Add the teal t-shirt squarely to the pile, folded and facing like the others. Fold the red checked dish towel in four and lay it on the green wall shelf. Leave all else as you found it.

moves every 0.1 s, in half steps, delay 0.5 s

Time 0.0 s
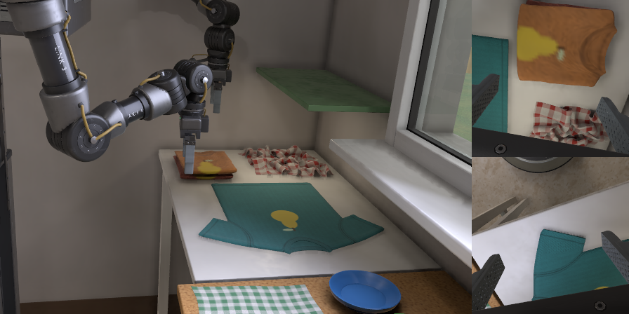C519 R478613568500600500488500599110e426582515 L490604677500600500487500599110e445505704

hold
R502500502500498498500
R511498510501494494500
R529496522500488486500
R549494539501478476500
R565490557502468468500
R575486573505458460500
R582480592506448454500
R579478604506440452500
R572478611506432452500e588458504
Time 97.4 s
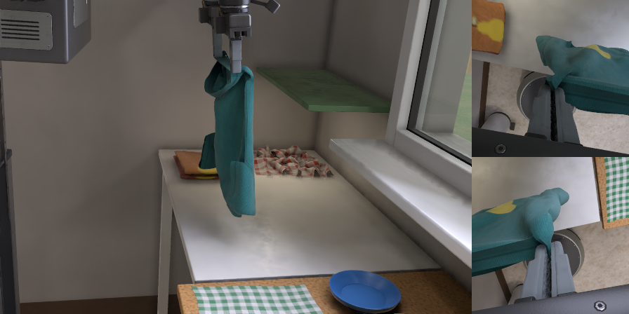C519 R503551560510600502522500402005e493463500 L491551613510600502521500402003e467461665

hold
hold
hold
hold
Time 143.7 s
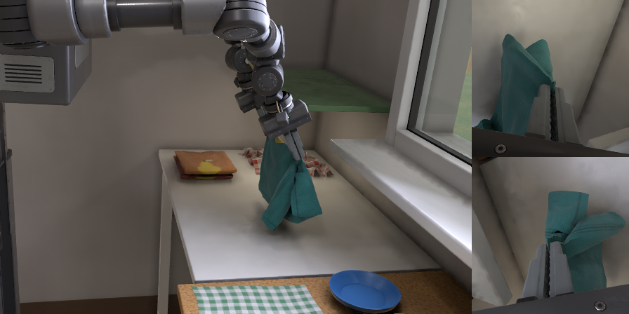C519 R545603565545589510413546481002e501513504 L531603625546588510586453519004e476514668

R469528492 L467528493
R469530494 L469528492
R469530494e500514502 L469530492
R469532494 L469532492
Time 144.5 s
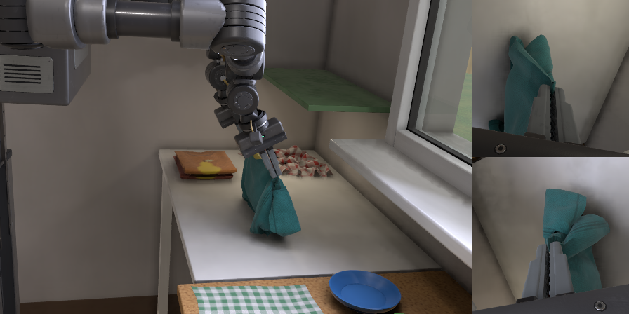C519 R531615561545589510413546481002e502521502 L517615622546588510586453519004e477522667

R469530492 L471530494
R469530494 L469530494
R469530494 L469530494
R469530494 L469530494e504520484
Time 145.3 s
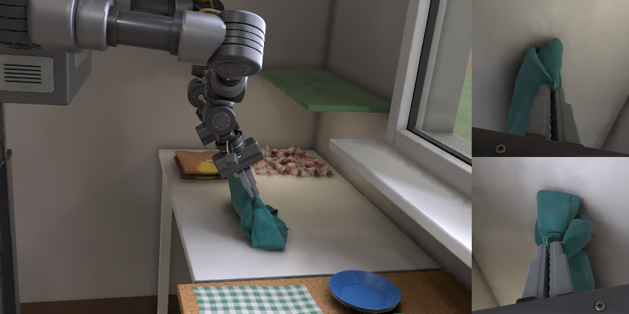C519 R519627559545589510413546481002e501529502 L506627619546588510586453519004e478531665

R469532494e497524508 L469530494
R469532494 L469530492
R469530492 L469530492
R469530492 L469532492
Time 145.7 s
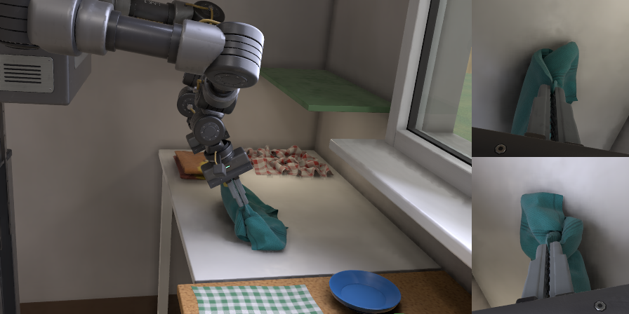C519 R513634557545589510413547481002e501536503 L499634618546588510586453519004e478538662

R469530494 L469532494
R469530494 L469530494
R469530494 L471528494
R469530492 L469528494
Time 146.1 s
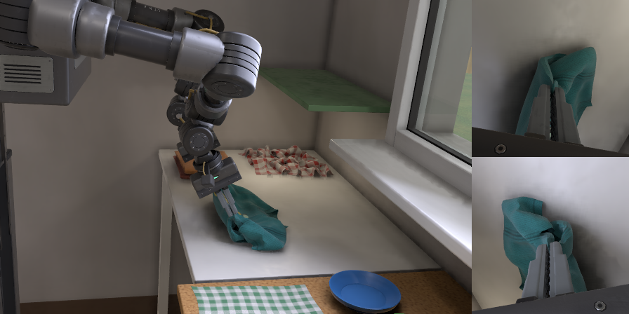C519 R506640556545589510413546481002e500541504 L493640616546588510586453519004e478544659

R469528492e488538496 L467528491
R467526491e488546486 L467528491
R467526491 L467528493
R469526494 L469524494e497526475
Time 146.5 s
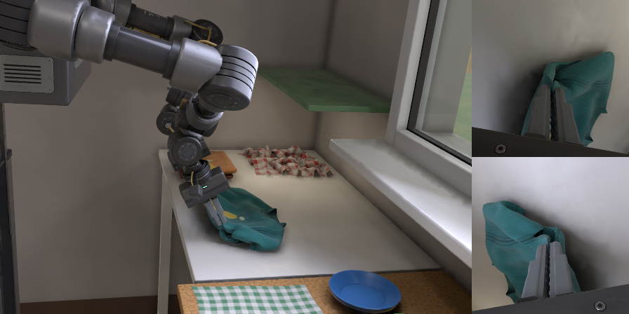C519 R500646554545589510413546481002e499547505 L486647615546588510586453519004e477551656

R478516497 L478516495e499516480
Le499506490
hold
hold
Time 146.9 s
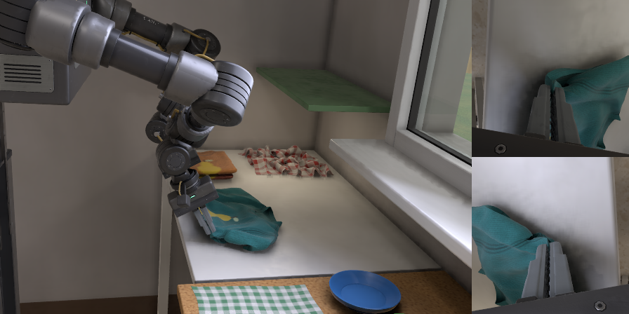C519 R494651553545589510413546481002e497553504 L481652614546588510586453519004e476556654

hold
hold
R502500500
hold
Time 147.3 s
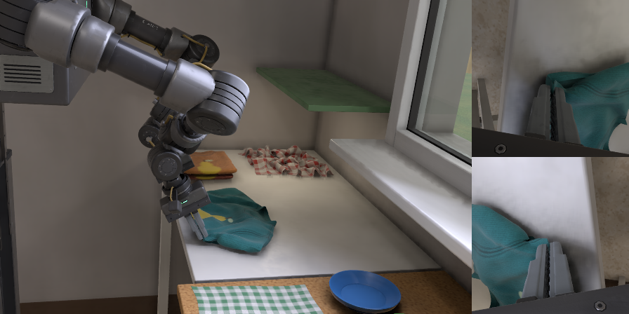C519 R491654552545589510413547481002e495558504 L477654613547588510586453519004e476560650

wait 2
R500500500500500500516 L500500500500500500514
R498496500500500500518 L500496502500500500516
R494484497 L494484499
R488466496500500500515 L488466496500500500511e519474466
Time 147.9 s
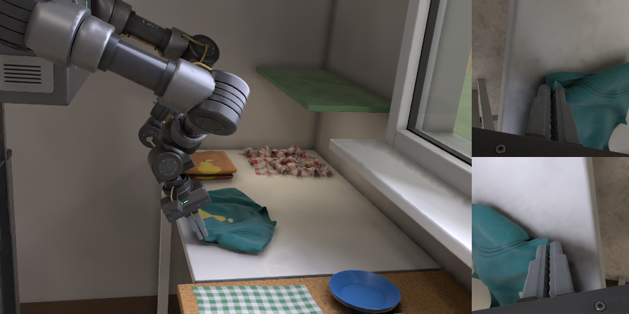C519 R491654552545589510413546481002e495558504 L477654613546588510586453519004e476560651

R484442498 L485442494e535442432
R486426498500500500520e515444538 L490426497502500500520e541414419
R494444503502506502500e512444544 L502444500504506503500e528420455
R497474508501514504500e507458541 L516474502505514505500e513448512
R498496514501520506500e503474539 L525494505505520509500
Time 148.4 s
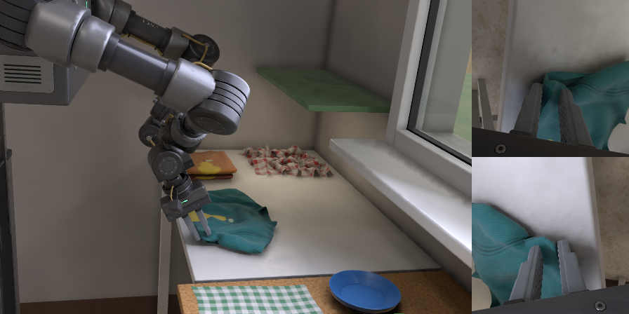C519 R491652552545589510413546481026e496556505 L477652613546588509586453519026e477558648

R500496518503522508500e499478534 L532496504505524509500e487486583
R497496520503524508500e499476534 L534494503505528509500e477500592
R497496520505526511500e497472534 L536492501505530509500e473502593
R495496522505528511500e498478530 L540492501505534511500
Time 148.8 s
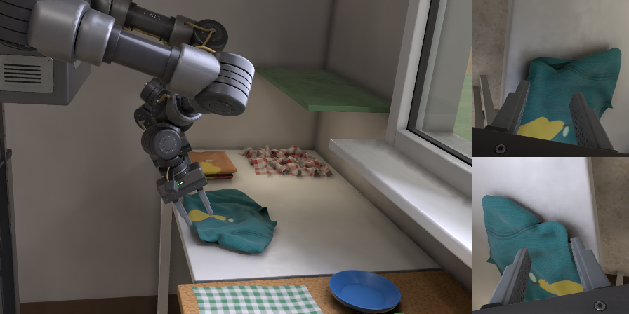C519 R488641552545589510413546484046e498547512 L476641612546589509587453516046e483544640

R497496524505530511500e497488522 L542494502505534511500
R497494526506532513500 L544492502505536511500
R497494524506532513500 L544492500505538511500
R495496524506532513500 L546492502506540513500
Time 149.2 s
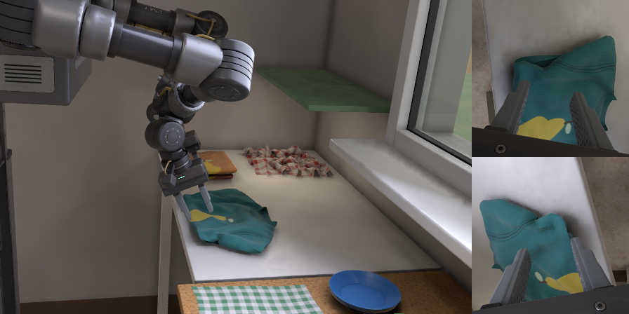C519 R488640556541591505409541499046e498542519 L482640613541591505591459499046e479542657

R493496525504534513500 L546492502506540513500
R494494527506536513500e498488516 L548490504506540513500
R496494528506536513500e497478522 L548492504506540513500
R496494528506534513500e498480518 L548492504507540511500
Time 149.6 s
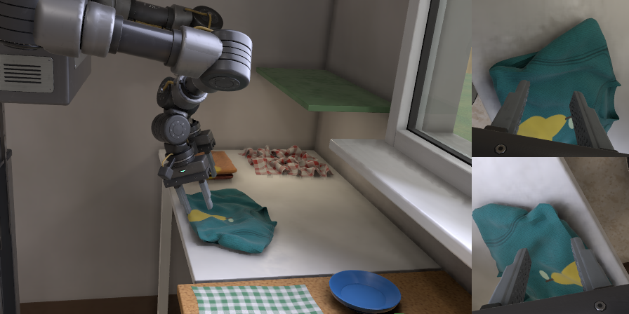C519 R487639560535594501408534517046e497540522 L489639614536593500591465479046e477539664

R494494527506534513500 L546492504507540511500
R494494527506534513500 L546492504507540511500
R495496525506534513500 L546492504506538513500
R494496527506532513500 L544492506506536513500
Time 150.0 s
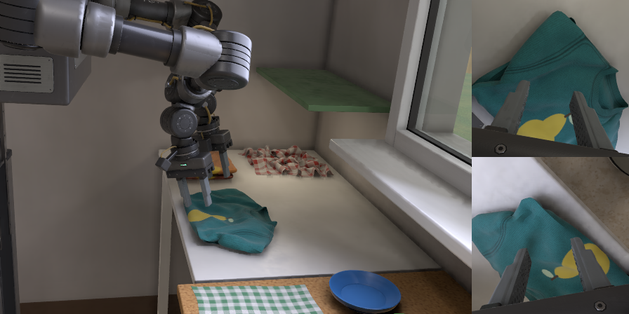C519 R486638566525597497413524543046e497539525 L500637614525597496583476450046e477533667

R497496526505530511500 L542492506507534511500
R497494524505528511500 L540492505507534509500e512502467
R495494522505528511500 L538494505507532509500
R495496520505526509500 L534494505505528509500
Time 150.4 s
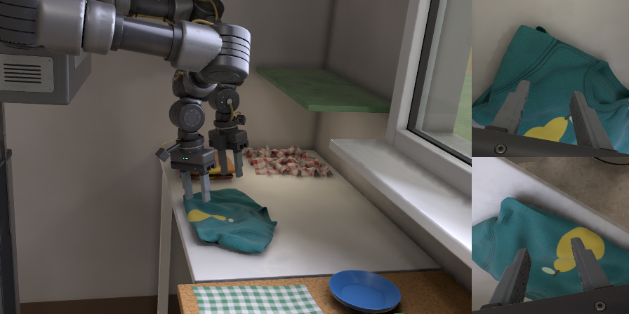C519 R485637571517599496422516561046e496538526 L508636615517598495570484431046e478530665

R497496520505524509500 L534492505505526509500
R498496518505520507500 L528494504505524507500
R498496516503518506500 L522496503503520505500
R497498508501510504500 L514498502502512502500
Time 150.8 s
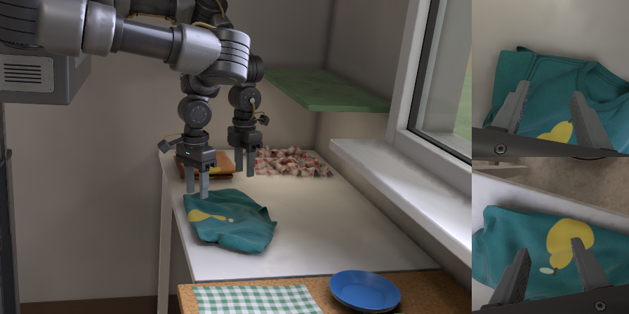C519 R484636576507600498438506578046e496540527 L518635616507600496550493413046e481529656

L506498503
hold
hold
R500500500
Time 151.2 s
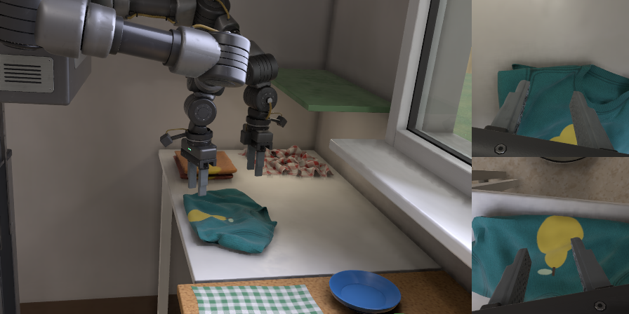C519 R484635580502600500450501587046e496541527 L523633617501600499535498406046e483528650

R497506510500504500506 L499506496500502500514
R492516527500510500500 L493518491500504500500
R488522541500516500500 L489528488500506500500e501530496
R488524545500518500500 L489532488500508500500e499534496
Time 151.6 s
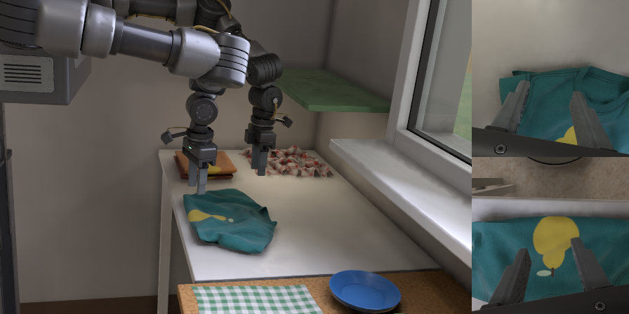C519 R484635581500600500454500589046e496542527 L525633617500600499530499405046e484528648

R488526545500518500500 L489532488500508500500
R490526545500518498500 L490530485500508500500
R488526545500518498500e471536538 L490530485500508500500
R488524545500518498500e467544534 L490530486500508500500
R488526545500518500500e465542534 L488530486500508500500
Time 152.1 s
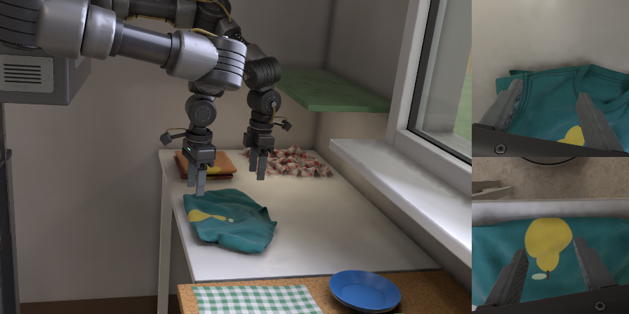C519 R482638586500600500461500592052e492545533 L524637615500600499527499404060e483533647

R488526543500518500500e465534536 L488532486500508500500
R489526535500514500500e468530530 L491530489500506500500
R493526519e478524515 L497528495
R499526504e489514505 L500526498
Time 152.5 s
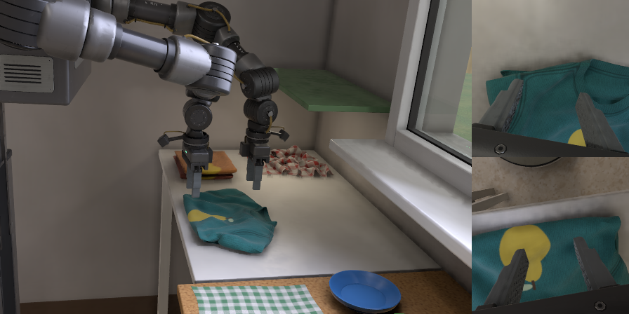C519 R480643594500600500471500596052e488550540 L522642613500600499522500403060e483536645

R500526498 L500526498
R500524500 L500526498
R500526500 L498526500
R500526500e488524496 L500524502
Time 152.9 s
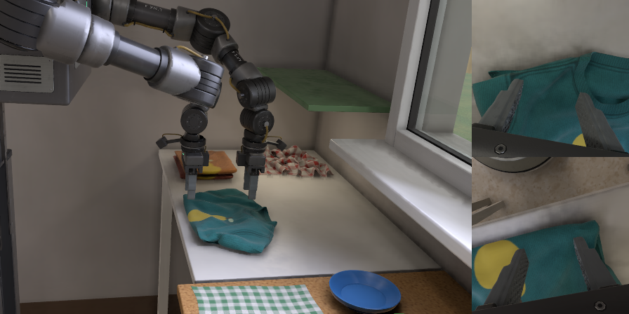C519 R478648603500600500483500599052e481557547 L520649611499600499517500402060e483540642

R500526500e486528496 L498526502
R500520498 L500520500
hold
hold
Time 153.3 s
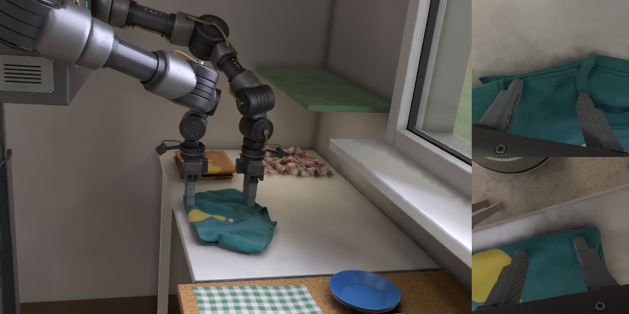C519 R478654603500600500483500599052e479561548 L520655610499600499517500401060e483546640

R500506500500500500500
hold
hold
hold
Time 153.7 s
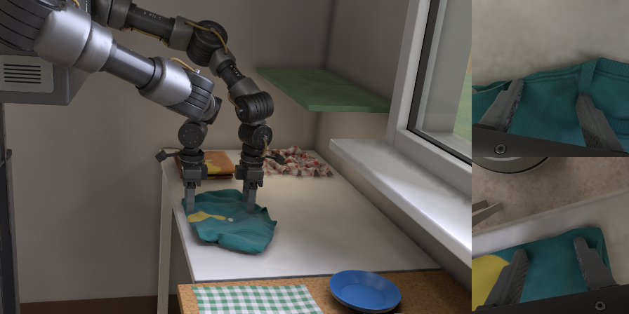C519 R478658603500600500483500599052e477565548 L520658610499600500517500401060e482548639

R500504500500500500493 L500508500500502500491
hold
L500508500500500500500
hold
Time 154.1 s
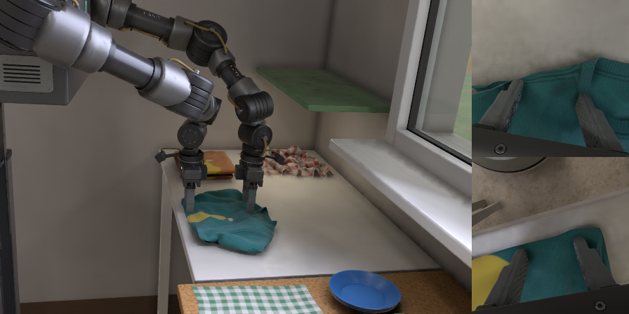C519 R478658603500600501483499599052e477565548 L520658610500600500517500401060e482548638

R500504498498500502494 L500508500500500500493
hold
hold
hold
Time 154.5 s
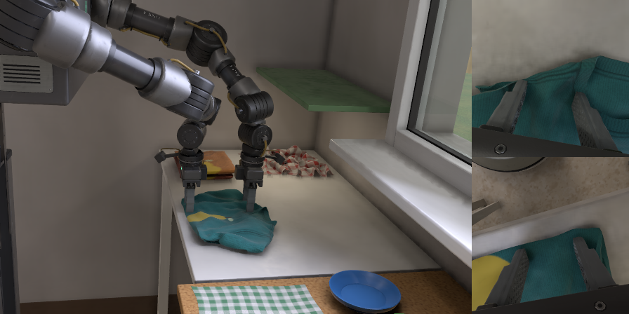C519 R478658603501600501483499599045e477565547 L520658610500600500516500401052e482548638

R502504498500500500493 L500508500500500500493
hold
hold
hold
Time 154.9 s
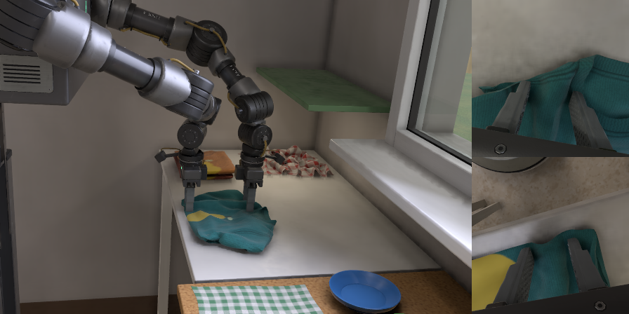C519 R478658603500600501483499599039e477565548 L520658610500600500517500401045e482548638

R500504498498502502494 L498508502500500500493
hold
hold
hold
